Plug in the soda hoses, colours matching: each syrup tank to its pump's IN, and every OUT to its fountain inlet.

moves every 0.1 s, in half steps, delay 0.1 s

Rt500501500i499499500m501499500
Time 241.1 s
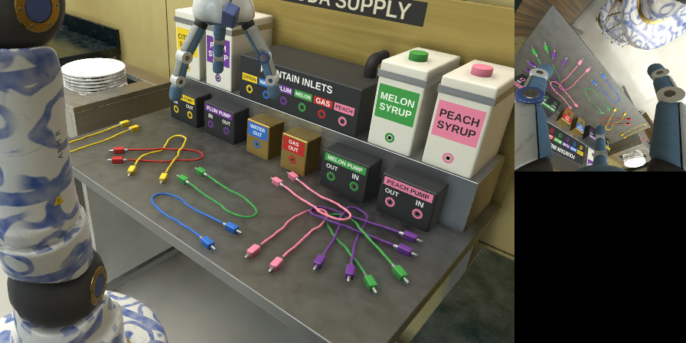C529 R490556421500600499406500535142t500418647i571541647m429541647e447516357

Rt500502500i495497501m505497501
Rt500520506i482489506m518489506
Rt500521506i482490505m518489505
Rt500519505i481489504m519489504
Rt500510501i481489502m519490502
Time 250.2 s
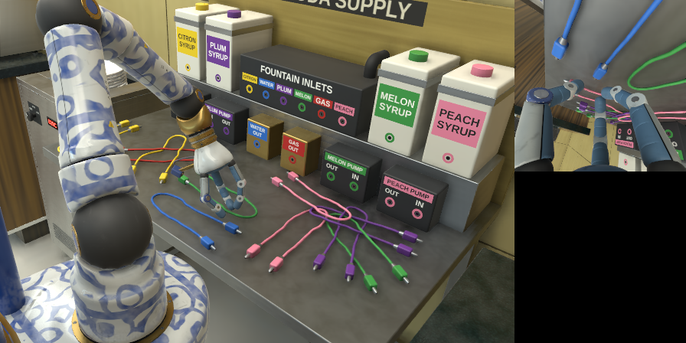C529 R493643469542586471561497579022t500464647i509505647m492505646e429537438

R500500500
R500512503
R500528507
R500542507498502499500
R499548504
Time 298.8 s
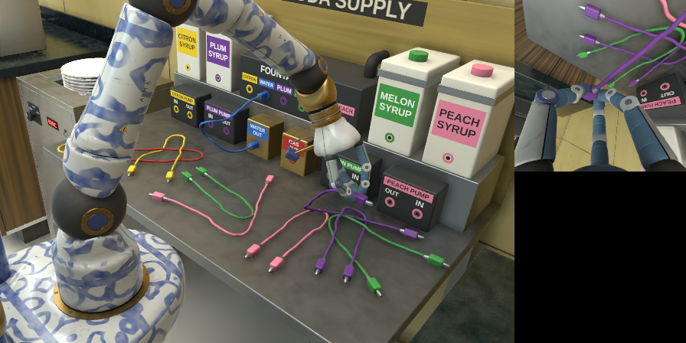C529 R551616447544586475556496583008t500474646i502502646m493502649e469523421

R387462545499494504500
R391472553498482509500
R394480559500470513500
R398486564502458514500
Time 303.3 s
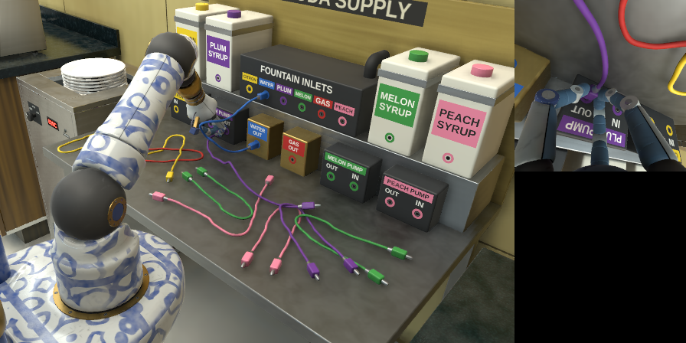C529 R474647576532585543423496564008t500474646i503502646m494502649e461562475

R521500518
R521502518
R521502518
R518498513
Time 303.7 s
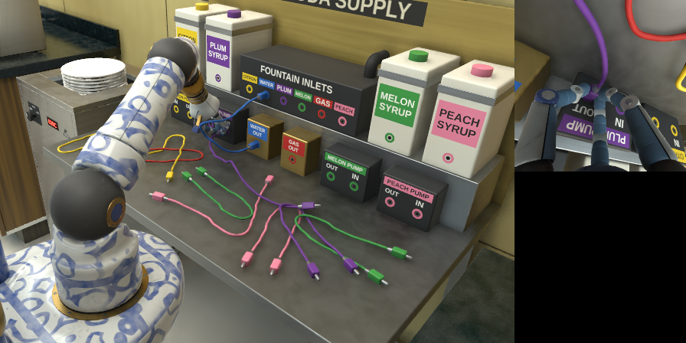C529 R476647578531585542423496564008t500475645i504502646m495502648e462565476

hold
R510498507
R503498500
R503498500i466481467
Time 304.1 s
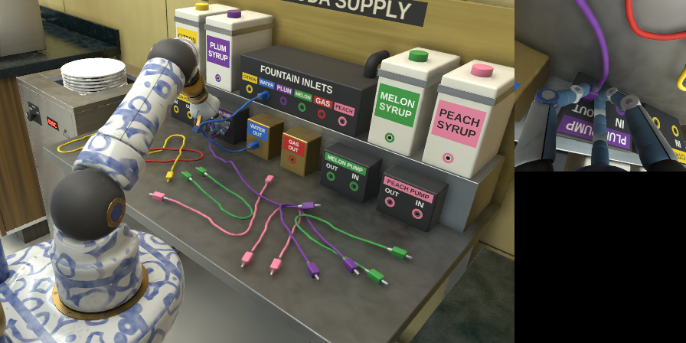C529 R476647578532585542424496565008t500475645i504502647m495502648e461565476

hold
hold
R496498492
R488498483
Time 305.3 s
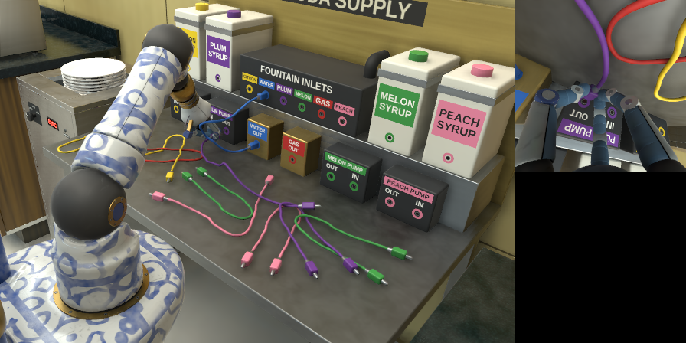C529 R470648571532585542424497565008t500475645i503502646m494502649e460557473

R500508490
R500502497500502500500
hold
hold
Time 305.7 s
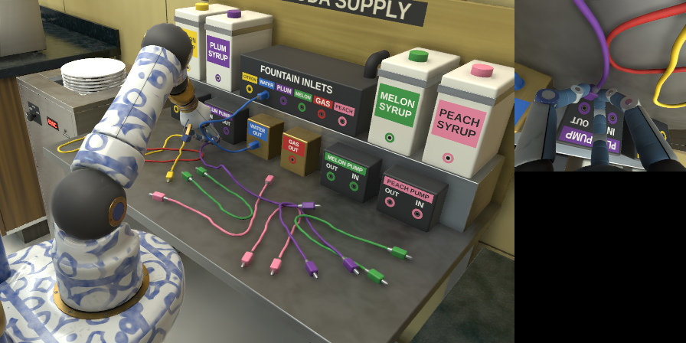C529 R470650569532585541425496567008t500475645i503502646m494502649e460557472

hold
R500486510501496498500
R500478520501492498500
R506484522501494498500
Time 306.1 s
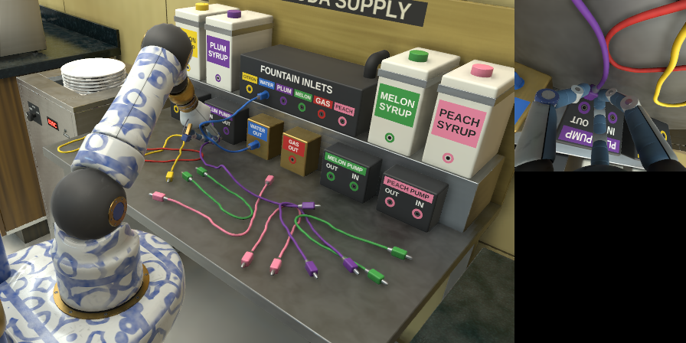C529 R470649570532585541425496566008t500475645i503502646m494502649e460557473

R514494518
R514498515
R510498513
R510498513
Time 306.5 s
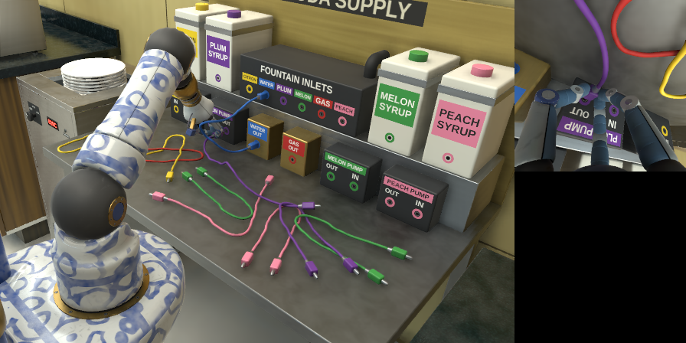C529 R472647574532585542423497564008t500475645i503502646m494502649e461560474

R512500511
R512502511
R515498514
R520498517
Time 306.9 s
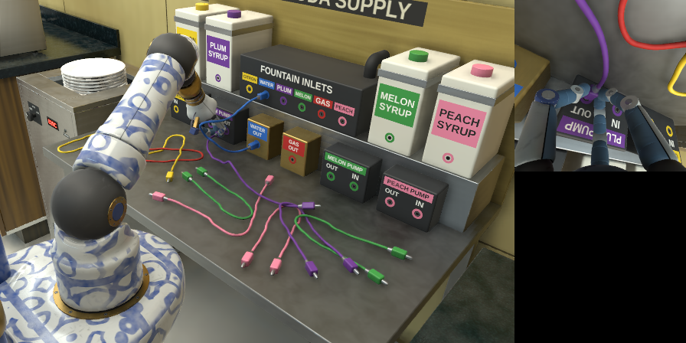C529 R474647576532585542423497564008t500475645i503502646m494502649e461562475

R521502518
R521502518
R520502517
R516500512
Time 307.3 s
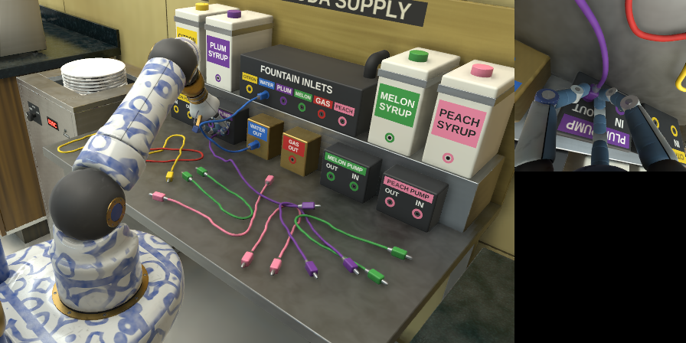C529 R476647578531585542423497564007t500475645i504502646m495502649e462565476

R514500511
R508500506
R500500500
hold
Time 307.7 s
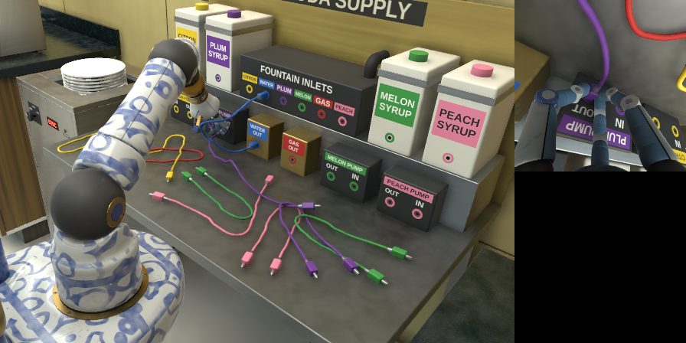C529 R476647578532585542424497565008t500475645i504502647m495502649e462565476

hold
R504498501
hold
R503500500
R494498491
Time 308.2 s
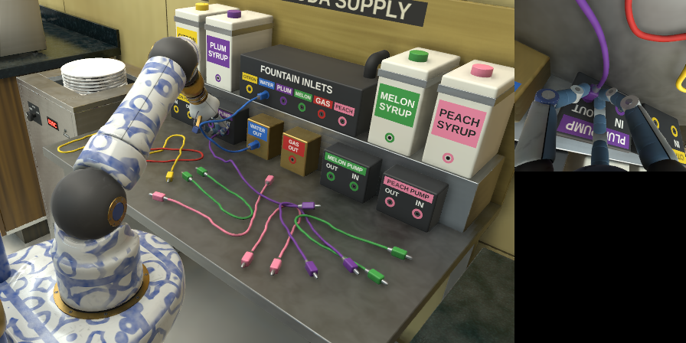C529 R475647578532585542423497564008t500475645i504502647m495502649e462564476

R485498484
R478500476
R476498472
R481496476
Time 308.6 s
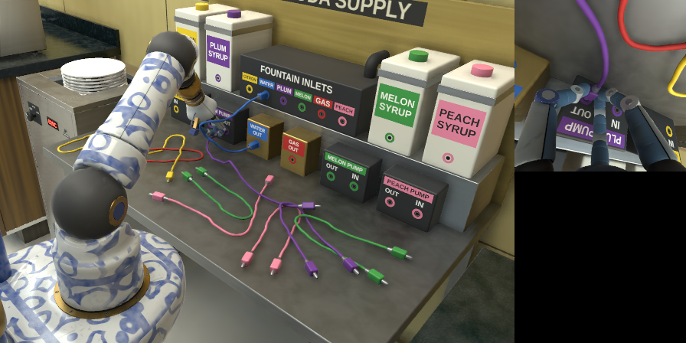C529 R473647575532585543423497564008t500475645i503502646m494502649e461561475

R488500483
R492506484499502502500
R494510485499504502500
R496514485496504502500
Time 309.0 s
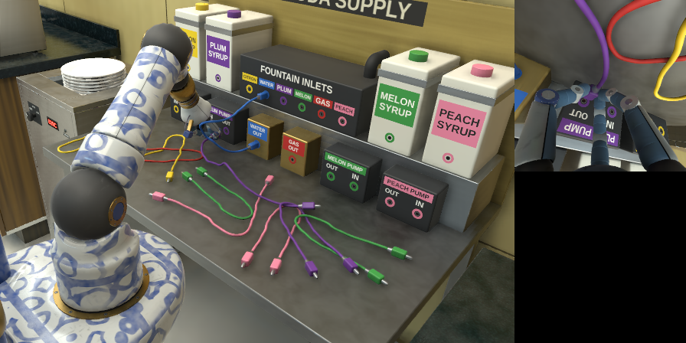C529 R470648571532585542424496565008t500475645i503502646m494502649e459557473

R498514486
R499508492499502502500
R500502497
hold
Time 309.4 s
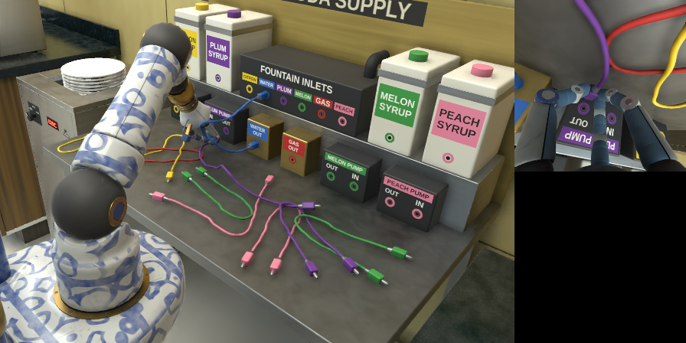C529 R470650568532586541425497566008t500475645i503502646m494502649e459557472

hold
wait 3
R502486511501498498500
R503476522502494497500
R508482523
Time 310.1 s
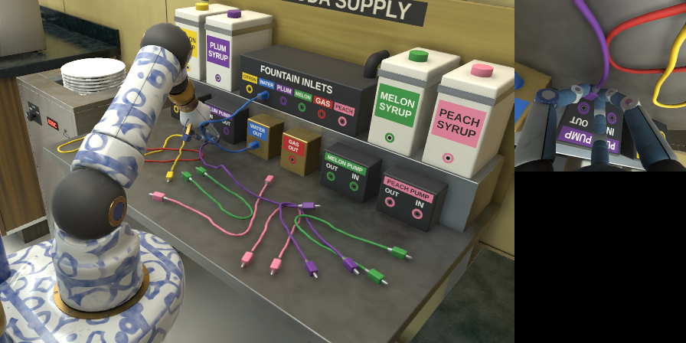C529 R470649569532585541425497566008t500475645i503502646m494502649e459557473

R511494518
R514498515
R513498512
R512498511
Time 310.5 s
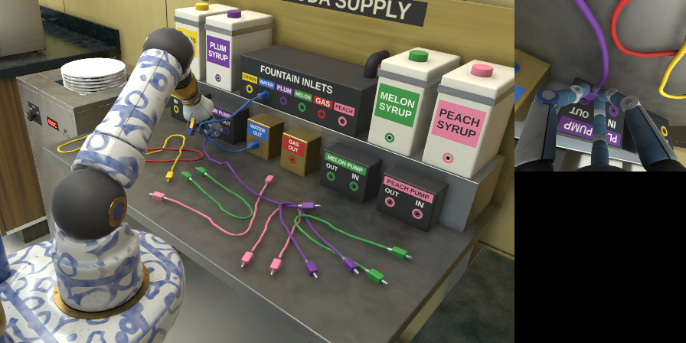C529 R472647574532585542423497564008t500475645i503502646m494502649e460559474

R510500513
R513500512
R515500514
R518500516
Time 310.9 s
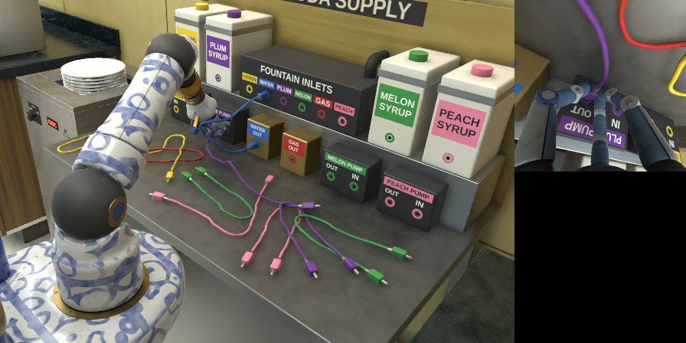C529 R474647576532585542423497564008t500475645i503502646m494502649e461562475

R520502517
R521500518
R521502518
hold
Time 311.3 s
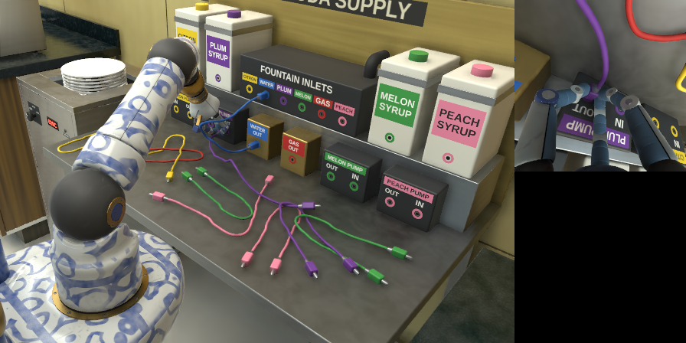C529 R476647578531585541423497564008t500475645i504502647m495502649e461565476

R514500511
R508500506
R502498501
R500498500
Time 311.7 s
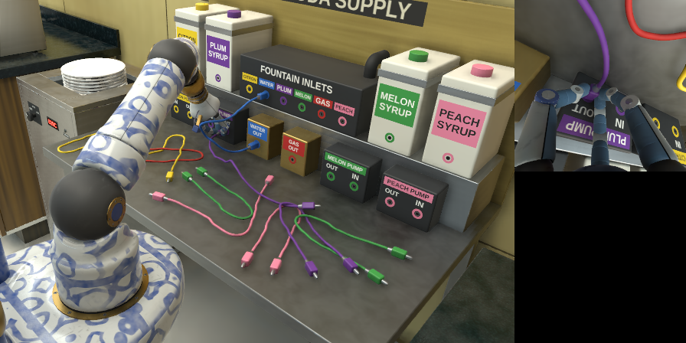C529 R476647578532585541424497565008t500475645i504502647m495502649e461565476

hold
R504498501
hold
Rt500508496i480489484m523487481
Rt500484500i505503500m494504500
Rt500485499
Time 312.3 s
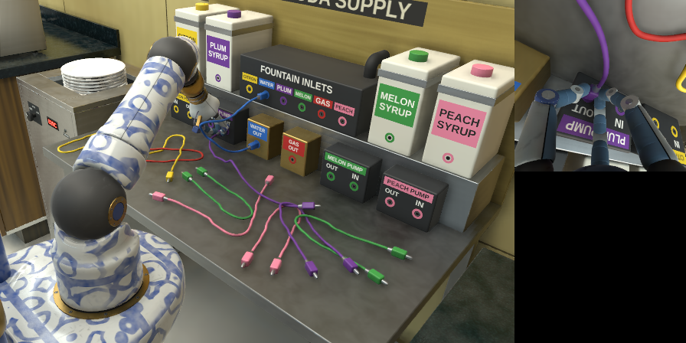C529 R475647578532585542423497564008t500474645i504502647m495502649e461564476

Rt500484499m497503499
Rt500495500m500501498
R500500500t500504501i503501501m501500497
Rt500508502m501499497
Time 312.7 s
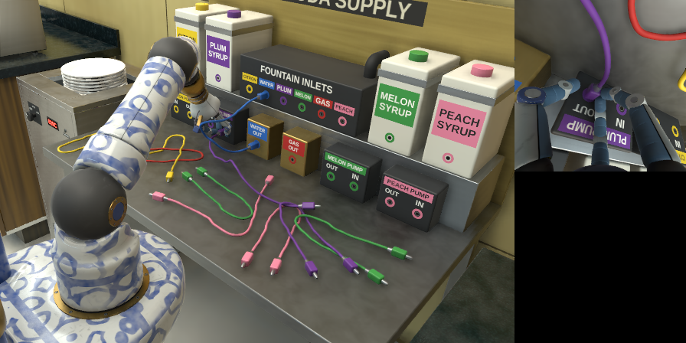C529 R476647578532585542423497564026t500458644i508505646m491505648e461564476

Rt500507501i501500500m501499499
Rm500499501
Ri499499500m500500501
hold
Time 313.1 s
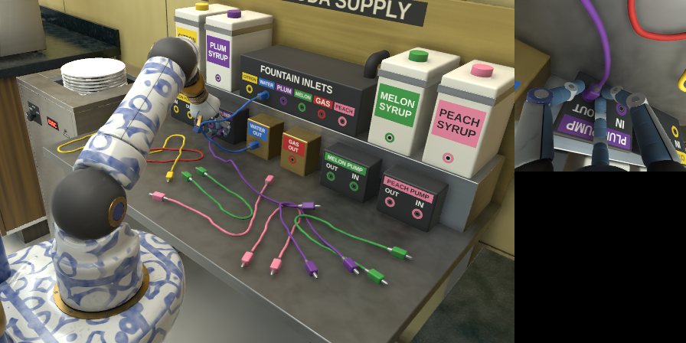C529 R476647578532585542423497564020t500466646i509505647m492505646e461564476

Ri499500500
hold
R498496499
R492480494
R481464486500502500500e501474486
R462450464499508504500t500499500e495452474
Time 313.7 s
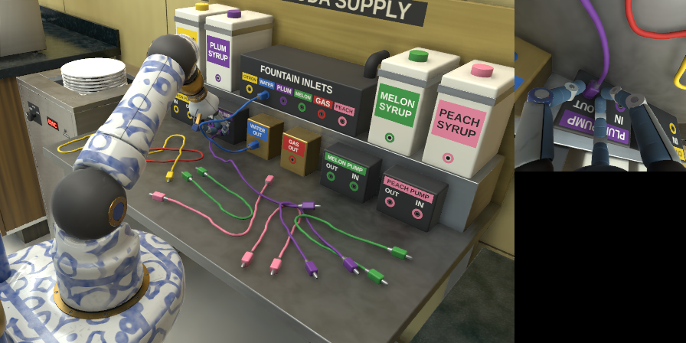C529 R475645577532585542423497564020t500466646i508505647m492505646e461563475

R450442443497514510500
R449430427496520515500t500498501
R460418420495524516500
R479408425494528518500
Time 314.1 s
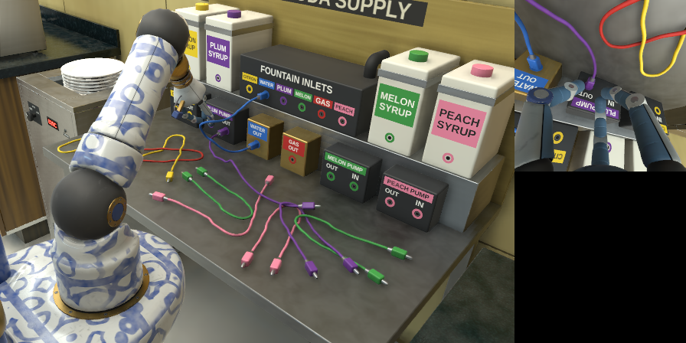C529 R465631565530587538432492573021t500465646i508505647m492505646e459550467

R498402429493532520500
R522408427490536520500
R542418424490538520500
R561432421491538518500
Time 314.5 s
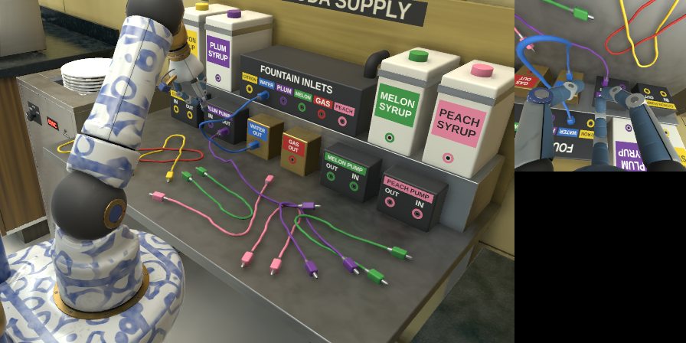C529 R466612549526593527453488587021t500464647i508505647m492505646e459536454

R575448419490538517500
R585462419490538517500
R591474421489538514500
R596484422489536512500
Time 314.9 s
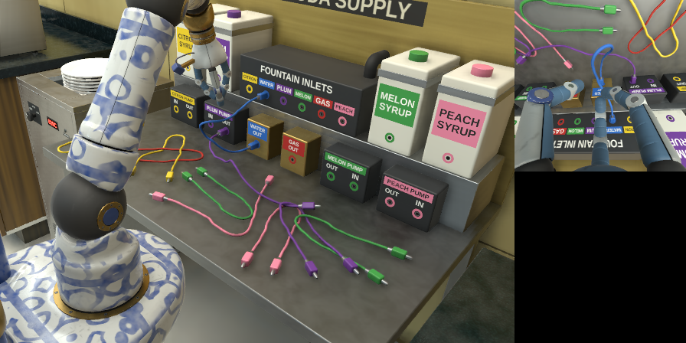C529 R482601532520597516480489597021t500464647i508505647m492505646e462529443

R597492423490534510500
R600502422491532508500e531498468
R598510421492526507500
R600520422495518504500
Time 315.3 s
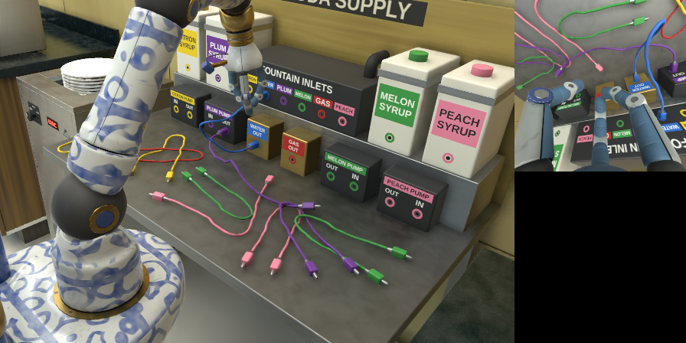C529 R503601514516599505505494600021t500464647i508505647m492505646e468528435

R597528423496510502500
R592542426
R590556430
R580574435
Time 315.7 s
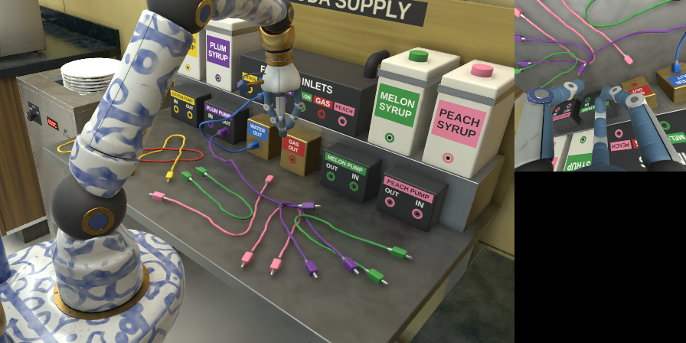C529 R523608498514599502511497599021t500464647i508505647m492505646e473528429

R571584441500500497500
R555582453
R538572466
R521552478
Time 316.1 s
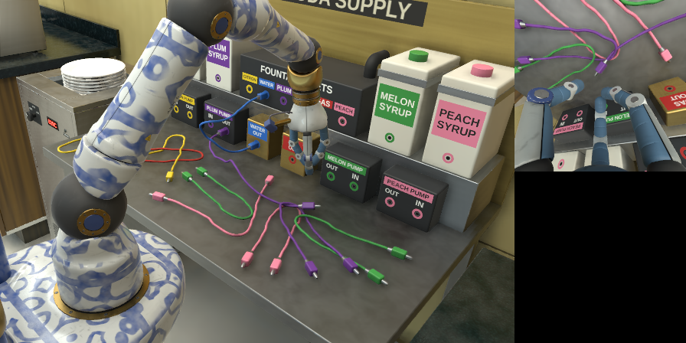C529 R537625486514599502511497599021t500464647i508505647m492505646e481531426

R512532487
R504514495
R500504500
hold
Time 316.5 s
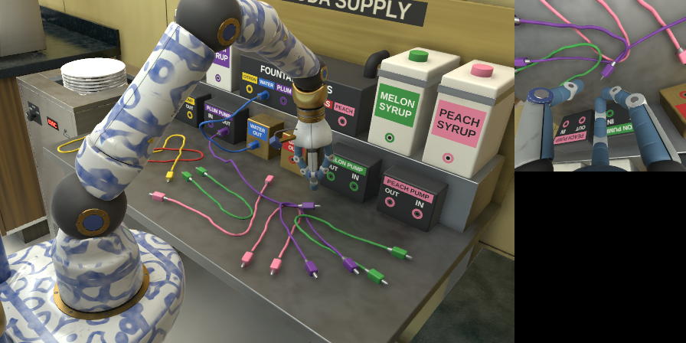C529 R539632484515599502511497599021t500464647i508505647m492505646e484533426

R500500500
R499502502
R493512512498502499500
R486522522498504493500
R485526524493510472500
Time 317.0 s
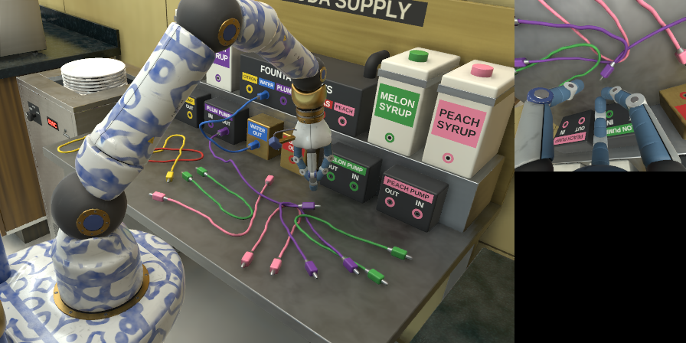C529 R538633485515599501512497599021t500464647i508505647m492505646e484533427

R483524520490514453500
R482522521493516450500
R485524521497512458500
R488524519497508473500e477510541
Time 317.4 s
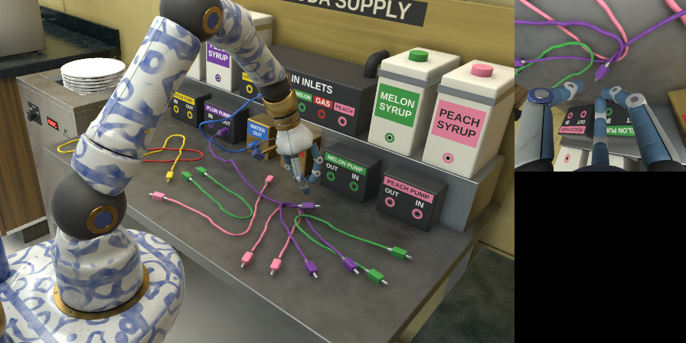C529 R536638489540591493520498598021t500464647i508505647m492505646e475533438

R490520513e496512522
R496512505
R499504502
hold
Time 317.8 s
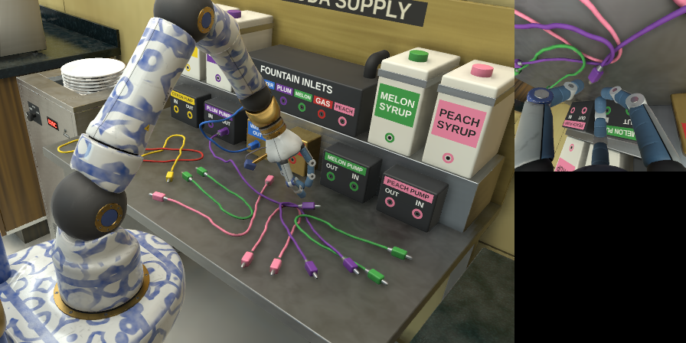C529 R534642492551586491523497597021t500464647i508505647m492505646e472535444

hold
R503512500499498492500
R506526499496500482500
R506540499495500474500
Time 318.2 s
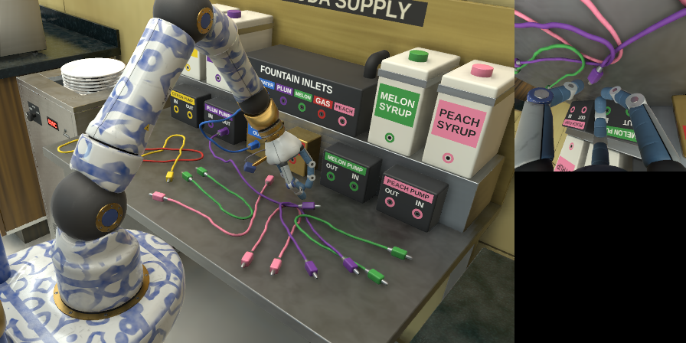C529 R535644492554584491522497597021t500464647i508505647m492505646e472535445

R504544501494500471500
R500538500495500479500
R500524500
R500512500
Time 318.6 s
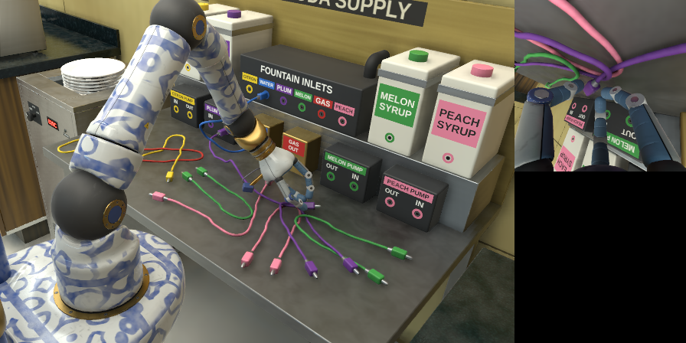C529 R536652492567573487522497598021t500464647i508505647m492505646e468541456

hold
R500500500
hold
hold
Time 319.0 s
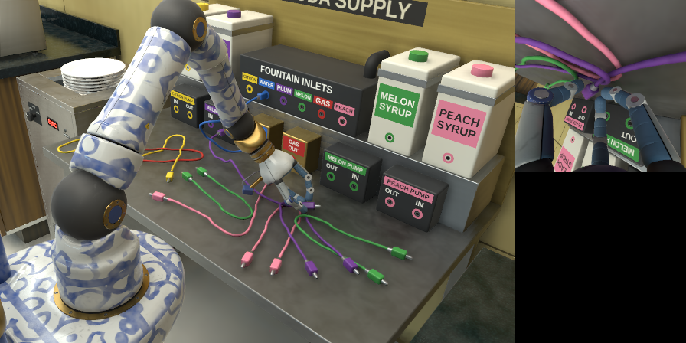C529 R536653492567573487522497598021t500464647i508505647m492505646e468542457

hold
R500500497t500506500i496497500m504497500
R498502496
Rt500506500i495497500
Rt500506498i493495495m506497496
Rt500517493i480488484m519490485
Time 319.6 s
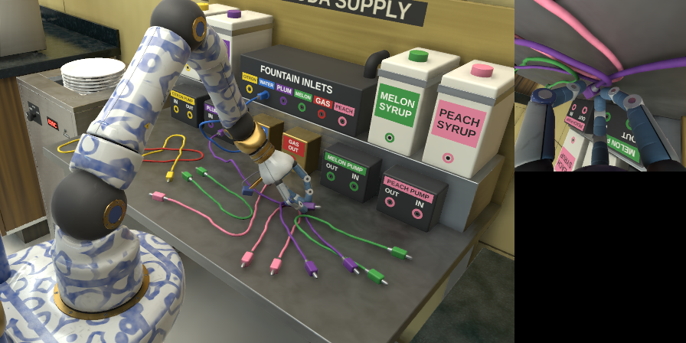C529 R536653491567573487522497598016t500468647i507505648m493503647e468542457

Rt500526487i470482471m529484473
Rt500527487i468481469m531484471
R501498498
R497494498503504502500t500515493i478483477m523496483
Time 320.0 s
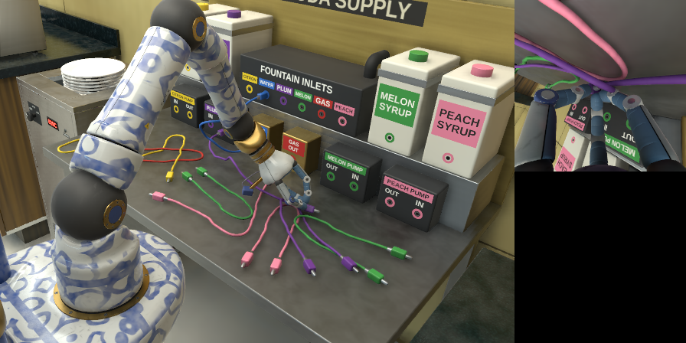C529 R536653491567573487522497598006t500480642i498503643m500491639e468542457

R495486494504510505500t500510496i485483484m514498491
R493480490509528512500t500485510i516504512m477518525
R492484487515546516500t500488510
R492490487514558518500t500493508
